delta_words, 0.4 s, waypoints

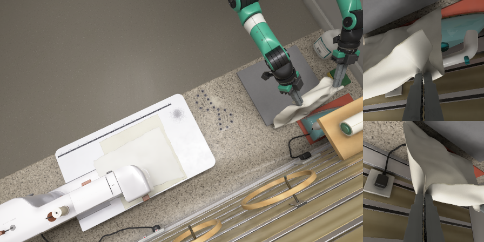R 448 957 281, 58 72 -39, 55 0 83, 2. L 616 981 362, 7 73 -68, 99 0 11, 2. Base. Camera 1944, 0 98 21, 100 0 0

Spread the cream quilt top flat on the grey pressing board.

R left 23 down 51 away 51 tipaway 4 tipleft 6 open 1 L left 20 down 34 away 45 tipaway 6 tipleft 1 open 2 B500501500
